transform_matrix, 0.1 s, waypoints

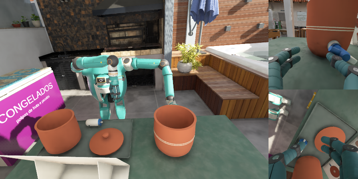R 500 128 222, 10 -10 -99, 87 49 4, 35, tips 0 -27 146, 12 26 147, -12 26 147. L 564 538 58, 100 -8 0, -8 -100 -1, 60, tips 0 39 145, 12 -38 146, -12 -37 147. Base. Camera 1265 258 639, -90 1 -44, 5 100 -8
right matrix: -0.477 0.873 0.103 0.500 0.868 0.486 -0.104 0.128 -0.141 0.040 -0.989 0.222; gripper: 0.035; thumb: 0.000 -0.027 0.146; index: 0.012 0.026 0.147; middle: -0.012 0.026 0.147
left matrix: 0.000 -0.079 0.997 0.564 -0.010 -0.997 -0.079 0.538 1.000 -0.010 -0.001 0.058; gripper: 0.060; thumb: 0.000 0.039 0.145; index: 0.012 -0.038 0.146; middle: -0.012 -0.037 0.147
base: 0.000 0.000 0.000

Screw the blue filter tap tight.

right matrix: -0.482 0.870 0.103 0.500 0.864 0.491 -0.108 0.128 -0.144 0.037 -0.989 0.222; thumb: 0.000 -0.026 0.146
left matrix: -0.004 -0.088 0.996 0.564 -0.026 -0.996 -0.088 0.529 1.000 -0.027 0.001 0.082; gripper: 0.057; thumb: 0.000 0.037 0.145; index: 0.012 -0.037 0.146; middle: -0.012 -0.038 0.147
